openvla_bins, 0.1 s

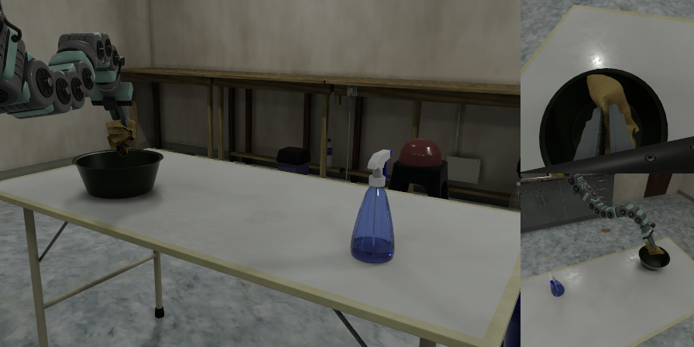R -410 -152 1477, 0 57 82, 100 1 -1, 8. Camera 453, 1 -97 -25

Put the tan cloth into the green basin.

123 145 134 125 127 126 11
